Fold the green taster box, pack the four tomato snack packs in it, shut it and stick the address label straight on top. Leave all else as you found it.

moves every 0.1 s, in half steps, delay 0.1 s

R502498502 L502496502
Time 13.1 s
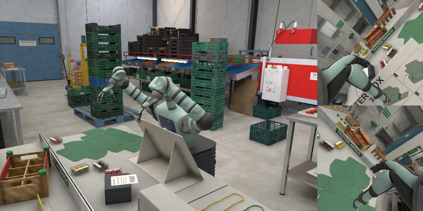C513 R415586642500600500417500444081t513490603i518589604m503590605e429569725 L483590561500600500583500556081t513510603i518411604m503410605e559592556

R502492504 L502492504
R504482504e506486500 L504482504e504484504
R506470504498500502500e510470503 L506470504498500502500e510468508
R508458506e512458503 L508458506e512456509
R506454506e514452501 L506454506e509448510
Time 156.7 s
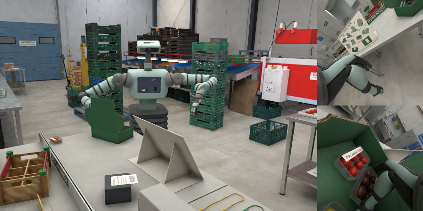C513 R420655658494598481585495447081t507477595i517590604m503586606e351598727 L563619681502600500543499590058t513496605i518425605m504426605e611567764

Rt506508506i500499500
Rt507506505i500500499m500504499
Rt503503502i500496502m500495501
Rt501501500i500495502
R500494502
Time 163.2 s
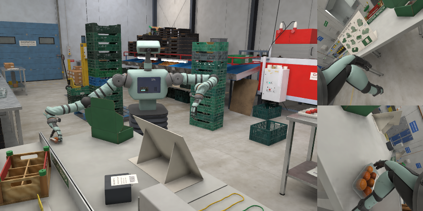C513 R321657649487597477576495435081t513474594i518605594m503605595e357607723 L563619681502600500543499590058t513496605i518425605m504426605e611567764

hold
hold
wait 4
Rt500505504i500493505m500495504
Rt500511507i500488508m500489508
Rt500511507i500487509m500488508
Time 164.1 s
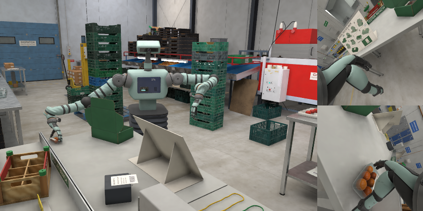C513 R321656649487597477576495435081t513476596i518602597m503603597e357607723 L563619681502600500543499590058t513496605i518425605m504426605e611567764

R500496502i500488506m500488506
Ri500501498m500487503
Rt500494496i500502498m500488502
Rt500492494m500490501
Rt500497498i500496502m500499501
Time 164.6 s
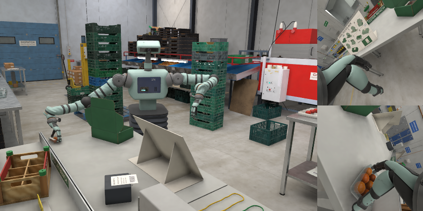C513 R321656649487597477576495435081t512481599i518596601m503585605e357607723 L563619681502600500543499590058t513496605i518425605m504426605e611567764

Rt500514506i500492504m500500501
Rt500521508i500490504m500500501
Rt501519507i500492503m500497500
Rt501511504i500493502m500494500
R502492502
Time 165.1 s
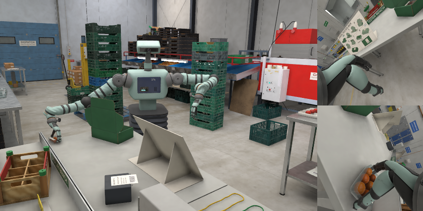C513 R320656649487597477576495435081t512489602i518590603m503585606e357607723 L563619681502600500543499590058t513496605i518425605m504426605e611567764

R502480502
R504454500
R510422501498498500500
R516404501
R518398503500498498500
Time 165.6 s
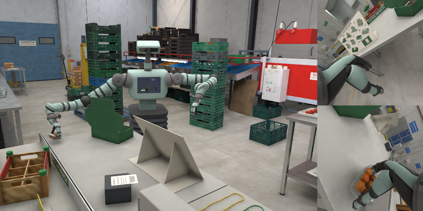C513 R322644649487596477577495436081t513488603i518589604m503584606e354604728 L563619681502600500543499590058t513496605i518425605m504426605e611567764

R524400509500496498500t499507502
R531404516
R537408524500498498500
R541410530502498498500e484472537
R544414534502496498500
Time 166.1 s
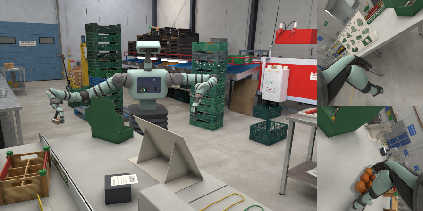C513 R330618653488597477578495437081t513488603i518588604m503584606e348596737 L563619681502600500543499590058t513496605i518425605m504426605e611567764

R546416538
R548418538500498496500
R550418539502498496500
R552424545502496496500
R555432551i499494502m501494501
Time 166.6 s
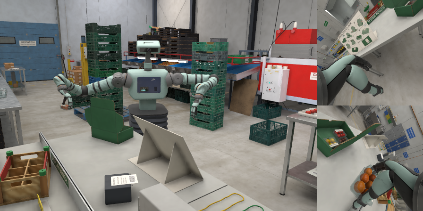C513 R343596663489597478579495439081t513488603i518588604m503584606e344586748 L563619681502600500543499590058t513496605i518425605m504426605e611567764

R561446557500496498500
R565464565502494498500
R566478571502492498500e509508551
R566488573500492498500
R551494557
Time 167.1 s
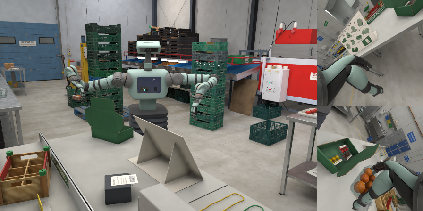C513 R360586681491597478582495443081t513487602i518588604m504583606e345586762 L563619681502600500543499590058t513496605i518425605m504426605e611567764

R525496527
hold
hold
hold
hold
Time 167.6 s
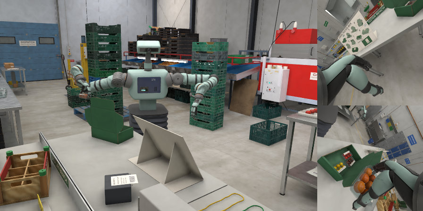C513 R365586686492597478583494444081t513487602i518588604m504583606e346586765 L563619681502600500543499590058t513496605i518425605m504426605e611567764

hold
R500496498500498500500 B499501499
R501496490 B498502497
R503496482500498500500 B496503494
R505496476500496500500 B494504492
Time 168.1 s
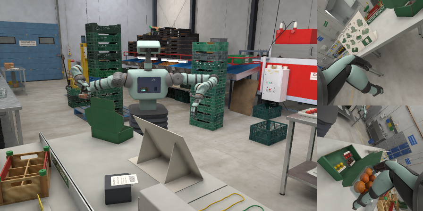C513 R365586686492597479583494444081t513487602i518588604m504583606e346585765 L563619681502600500544499590058t513496605i518425605m504426605e612567763

R505496472 B493505490
R504496468498496500500 B492506488
R504494460498494500500 B491507486
R506496456500494500500 B490507485
R508496452500494500500 B488508484
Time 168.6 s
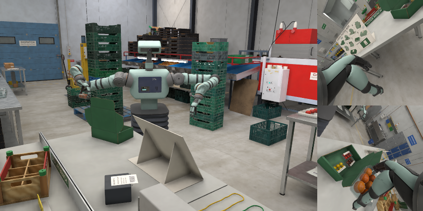C513 R365586685492597479583494445081t513487602i518588604m504583606e346582766 L562619682502600500548499588058t513496605i518425605m504426605e614567762

R507496448498494500500t499508502i501494502m500496500 B487508482
R503496448498494500500 B487508481
R501498448498492500500 B487508481
R503498448498492500500e495484450 B488509482
R507496446498494502500e495482450 B488510483
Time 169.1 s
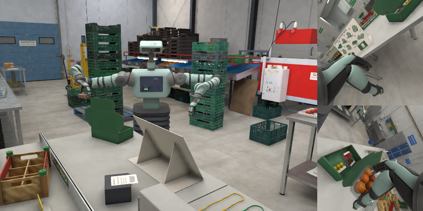C513 R364586686493597479583494444081t512488602i519588604m504582606e348576770 L559619684502600500554499584058t513496605i518425605m504426605e618567760

R509496446500494502500e496482458 B489510484
R510496452500494500500e498482460 B489509485
R508494456498494500500e498474462 B490508486
R502498462498494500500e498478464 B491507487
R502498466498496500500e500486468 B492506488
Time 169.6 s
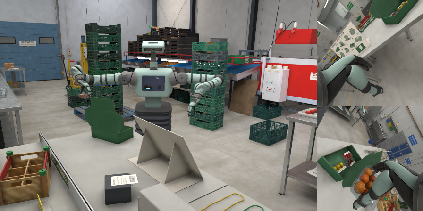C513 R365586686492597479583495445081t512488602i519588604m504582606e351570773 L559619686502600500559499581058t513496605i518425605m504426605e621567758

R502496470498496500500 B493505490
R501496478 B495504492
R503498486500498500500 B496503494
R502494492t501508502i498494501
R502496500
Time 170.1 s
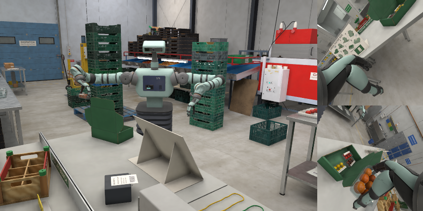C513 R365586686492597479583495444081t512488603i519588604m504583606e353567774 L558619687502600500561499579058t513496605i518425605m504426605e622567757

R502498502 B500500499
R504498498 B500500497
R506496496498498500500 B500500495
R510496495 B500499494
R514496491500496500500 B501499492
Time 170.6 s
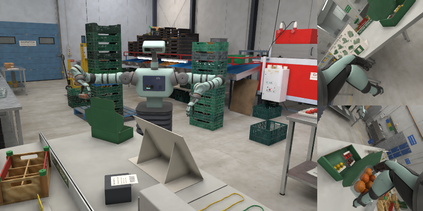C513 R365586686492597478583494444081t514490603i517587604m504583606e353567775 L556619685502600500562499578058t513496605i518425605m504426605e622567755

R515496487500496500500 B501499491
R517496483500496500500 B501499489
R519496481500496500500t498506502i501495502m500495500 B501499488
R521496481500494500500 B500499486
R525496479498494500500 B500499485
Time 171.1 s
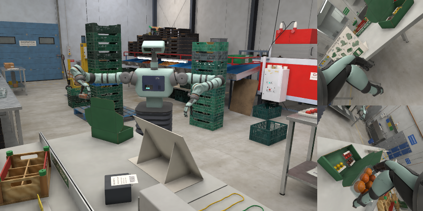C513 R365586686492597479583495444081t513488602i518588604m504583606e352566775 L551619682502600500565499576058t513496605i518425605m504426605e620567749

R527494477498494500500 B501499484
R527496475500492500500 B501499483
R530498469500492500500 B501499481
R532498470500492500500 B501498480
R532496470498492500500 B501498480
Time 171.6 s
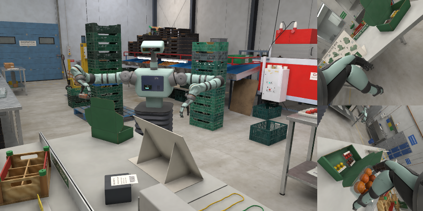C513 R365586686492597479583495444081t512487602i519588604m504583606e352568774 L543619677502600500571499571058t513496605i518425605m504426605e616567739

R532496470498492500500 B501498479
R534496468500492500500 B502498478
R536496466500490498500 B502498477
R536496464498490500500 B501499477
R536496464498492500500 B501499477
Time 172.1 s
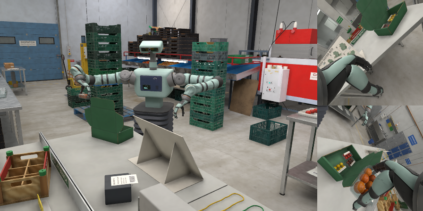C513 R365586686492597479583495444081t512487602i519588604m504583606e352571773 L533619672502600499576499565058t513496605i518425605m504426605e611567728

R538496466500492500500t501509502i499494501m500496500 B501498476
R538496466500490500500 B501498476
R536496466498490500500 B501498477
R536496466498490500500 B501498477
R536496466500490500500 B502498476
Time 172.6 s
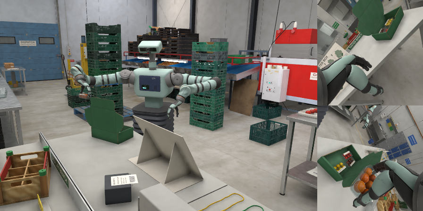C513 R365586686492597478583495444081t514491603i518588604m503583606e353573772 L521619668502600499582499557058t513496605i518425605m504426605e604566717

R536496466500492500500 B502498477
R536498466498492500500 B501498478
R534498468498492500500 B501498478
R534496470500492500500 B501498478
R531494472500492500500t498505501m500494500 B501499480
